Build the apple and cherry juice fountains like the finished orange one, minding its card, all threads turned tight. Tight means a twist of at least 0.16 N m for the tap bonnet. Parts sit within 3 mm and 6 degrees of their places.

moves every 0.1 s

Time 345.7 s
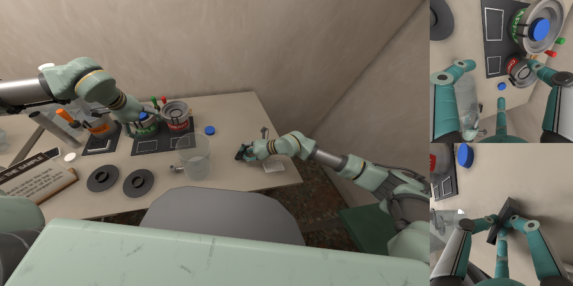C554 R536647344442575532564566461004t500486646i506505644m495506644e621591278 L433598348503593537433474569100t500558647i550471647m450471647e371540290

hold
hold
Rt500513493i490492492m512491491
Rt500505498i496497498m504497497
Rt500499500i501500500m499500500
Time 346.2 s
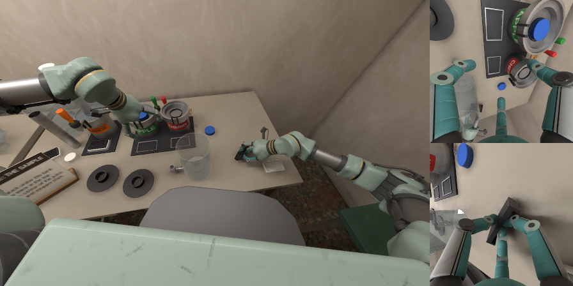C554 R536647344442575532564566461005t500485647i507505644m494506645e621591279 L433598348503593537433474569100t500558647i550471647m450471647e371540290

Rt500498500i502501500m498501500
Rt500497500i503501500m498501500
Rt500497500i503502500m497502500
Rt500491500i510505502m487506501
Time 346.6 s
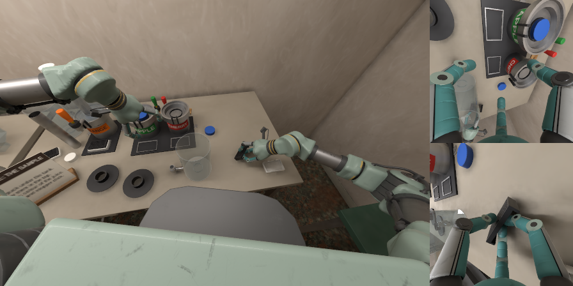C554 R536648344442575532564566461013t500481647i510507644m491508645e621591278 L433598348503593537433474569100t500558647i550471647m450471647e371540290

Rt500494500i510505502
Ri509504502
Rm495501501
hold
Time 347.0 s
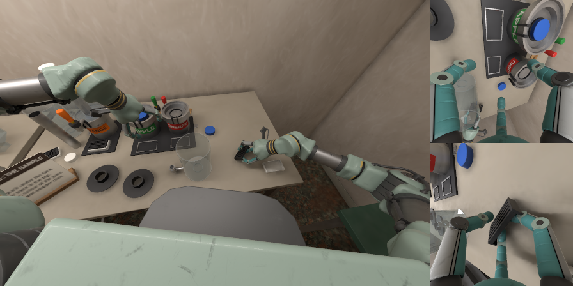C554 R536648344442575532564566461031t500476647i520512646m480512646e621591278 L433598348503593537433474569100t500558647i550471647m450471647e371540290

R501498498
hold
hold
hold
hold
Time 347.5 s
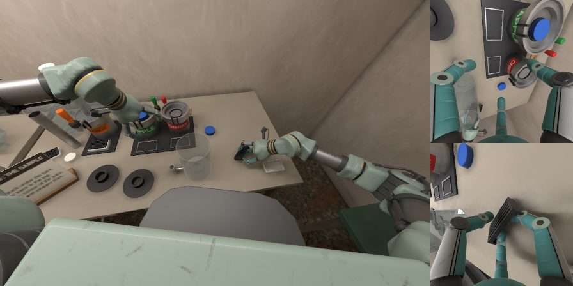C554 R536647344442575532564566461032t500476647i520512646m479512646e621591278 L433598348503593537433474569100t500558647i550471647m450471647e371540290

R501498499
R502496498
R504494497
R506492496
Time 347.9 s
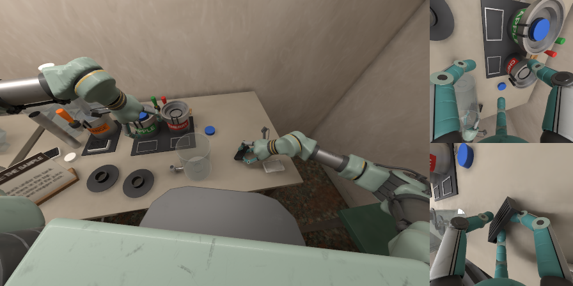C554 R537647344442575532564566461032t500476647i520512646m479512646e622591278 L433598348503593537433474569100t500558647i550471647m450471647e371540290

R507492495
R508490494
R509488493
R513484491
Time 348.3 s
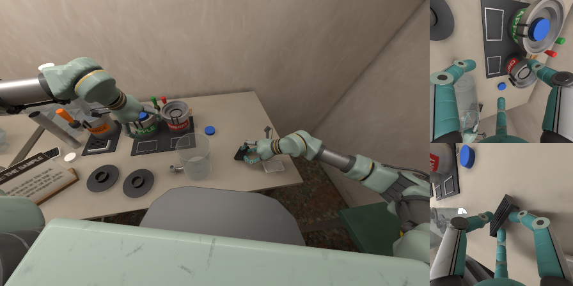C554 R539644342442575532564566461032t500476647i520512646m479512646e624589276 L433598348503593537433474569100t500558647i550471647m450471647e371540290

R516478490499500499500
R519467489497500496500e515473498
R519456489495501493500e514464504
R519446488492502489500
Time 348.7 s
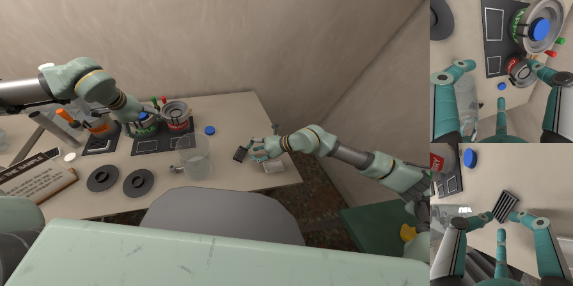C554 R545634339445578530566563459032t500476647i520512646m479512646e629581275 L433598348503593537433474569100t500558647i550471647m450471647e370540290

R519440488491504487500
R518437489490505485500
R518436489490506485500
R517435489490507486500
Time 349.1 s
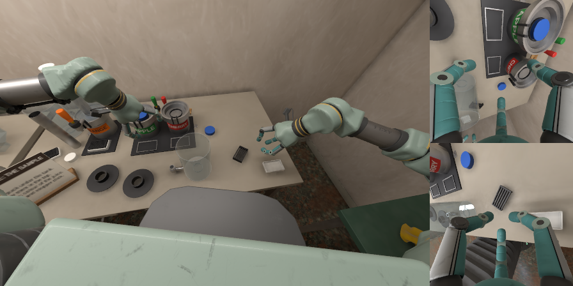C554 R552614336460588524572547449032t500476647i520512646m479512646e632565279 L433598348503593537433474569100t500558647i550471647m450471647e370540290

R516434489490508486500
R515434488490509487500
R515435488491509488500
R515435486492510489500
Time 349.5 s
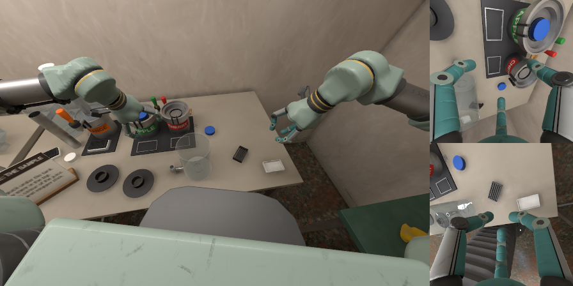C554 R558592332476596517572529437032t500476647i520512646m479512646e630549284 L433598348503593537433474569100t500558647i550471647m450471647e370540290

R515436485492511490500
R516436483492512490500
R516437482492512491500
R517437480492512492500
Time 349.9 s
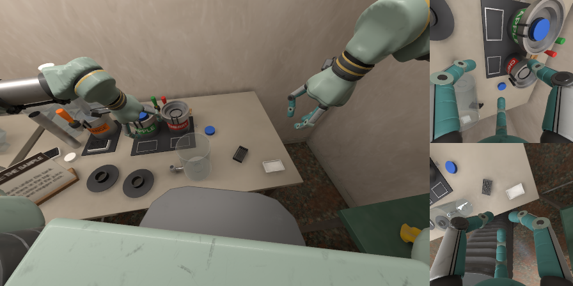C554 R563571327489599510566515426032t500476647i520512646m479512646e627532285 L433598348503593537433474569100t500558647i550471647m450471647e370540290

R517438479493512493500
R517442479494511494500
R515447479494511495500
R513456481495509496500
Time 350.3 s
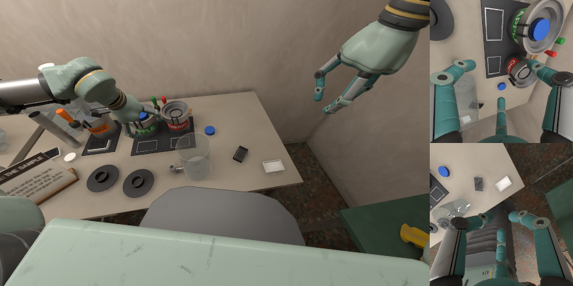C554 R569551320497600504556505417032t500476647i520512646m479512646e625517281 L433598348503593537433474569100t500558647i550471647m450471647e371540290

R511465484496508497500
R507478489
R504489494
hold
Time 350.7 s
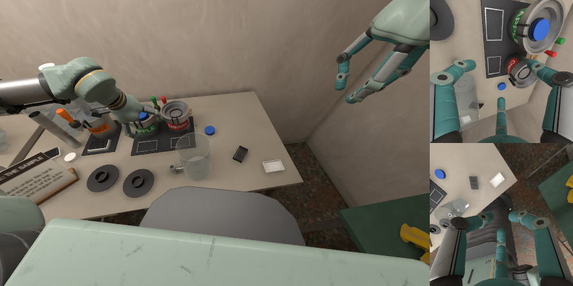C554 R572542316500600500550500413032t500476647i520512646m479512646e624510277 L433598348503593537433474569100t500558647i550471647m450471647e371540290

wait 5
R501499498
hold
hold
R500497498 L500497499
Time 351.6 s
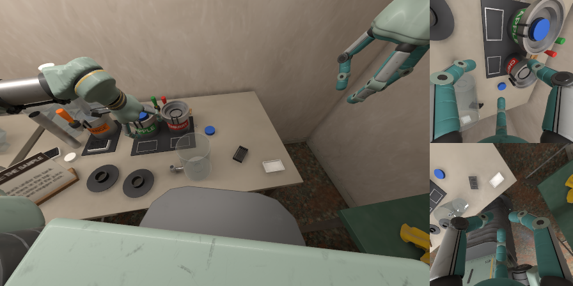C554 R572542316500600500550500413032t500476647i520512646m479512646e624510277 L433598348503593537433474569100t500558647i550471647m450471647e370540290

R500491498e499492501 L500490499e501492501
R500482498e499483501 L500481499e501484501
R500472499e498474501 L500471499e501475501
R500469499e498471501 L501469498e501473501
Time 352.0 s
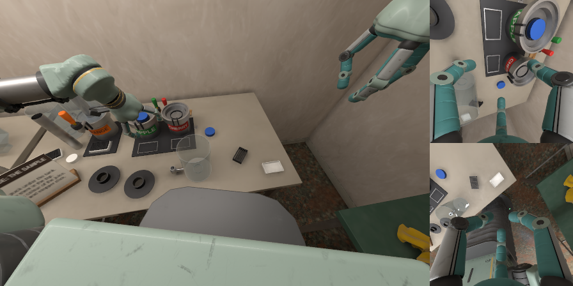C554 R572541315500600500550500413032t500476647i520512646m479512646e624509276 L433597348503593537433474570100t500558647i550471647m450471647e370539290

R500470499e498473502 L501470498e501473501
R501474498e499476502 L501474499e501475502
R501476499e500477502 L500475499e501476502
R501476499e500476502 L500476499e501476502
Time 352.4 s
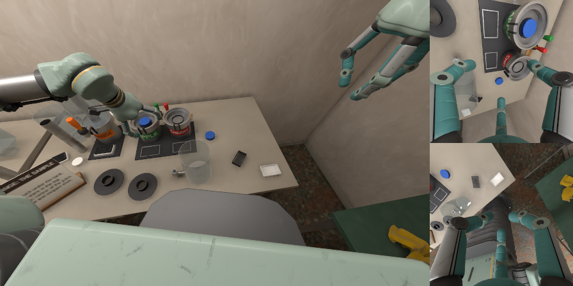C554 R572540316500600500550500413032t500476647i520512646m479512646e624508277 L433596348503593537433474569100t500558647i550471647m450471647e371538290

R500479499e501478503 L500479499e501477502
R500486498e501485503 L500486499e501483502
hold
hold
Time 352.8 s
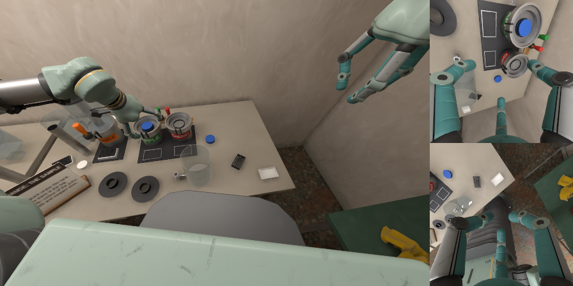C554 R572542316500600500550500413032t500476647i520512646m479512646e625510277 L433598348503593537433474569100t500558647i550471647m450471647e370540290

hold
hold
hold
hold
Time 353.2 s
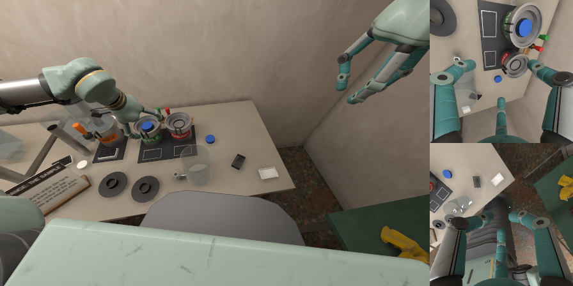C554 R572542316500600500550500413032t500476647i520512646m479512646e625510277 L433598348503593537433474569100t500558647i550471647m450471647e370540290

B500499497
B501498485
B502496468
L503498499500500500500 B503494451
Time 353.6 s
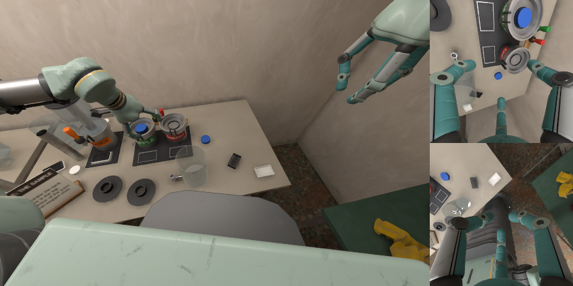C554 R573542316500600500550500413032t500476647i520512646m479512646e624510279 L433598348503593537433474569100t500558647i550471647m450471647e370540288

B503492440
B503491437
B503492443
B502493456
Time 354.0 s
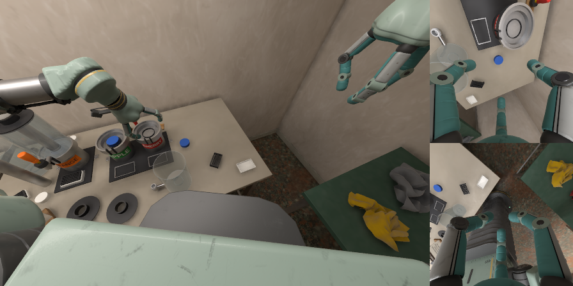C554 R572542315499600500550500413032t500476647i520512646m479512646e622510278 L433598348503593537433474570100t500558647i550471647m450471647e368540288

B501496473
hold
hold
hold
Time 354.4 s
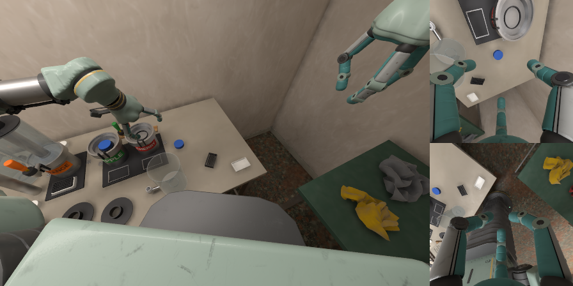C554 R572542315500600500550500413032t500476647i520512646m479512646e624510277 L433598348503593537433474569100t500558647i550471647m450471647e370540290

hold
hold
hold
hold
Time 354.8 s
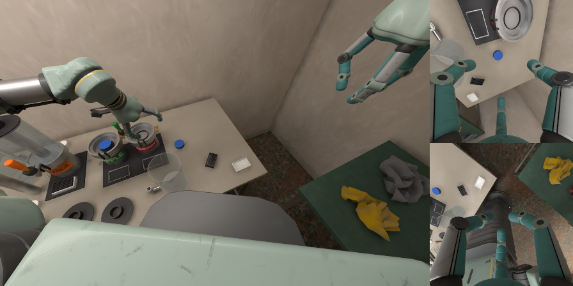C554 R572542316500600500550500413032t500476647i520512646m479512646e624510277 L433598348503593537433475569100t500558647i550471647m450471647e370540290

hold
hold
hold
hold
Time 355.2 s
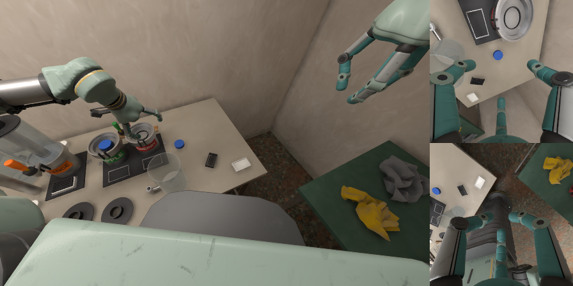C554 R572542316500600500550500413032t500476647i520512646m479512646e625510277 L433598348503593537433474569100t500558647i550471647m450471647e371540290

hold
L514507498499498500500t500496500i497502500m503502500
L528516497498496500500t500494500i496502500m504502500
L544526496495493500500i496502500m504502500
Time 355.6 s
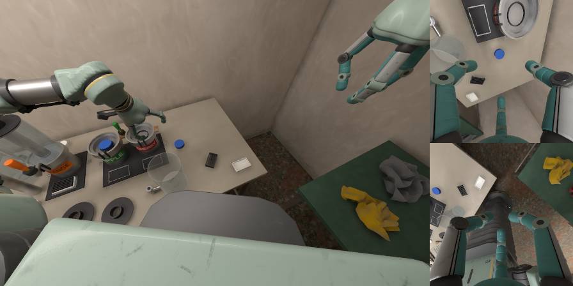C554 R572542316500600500550500413032t500476647i520512646m479512646e625510277 L438601348502593536431476568093t500554647i547473647m452472647e373540294

L553531496494491500500m503502500
L558534496492489500500
L560536496491487500500t500501500i496502500m503502500
L560536495490485499500t500494499i488507499m511506499e562521549
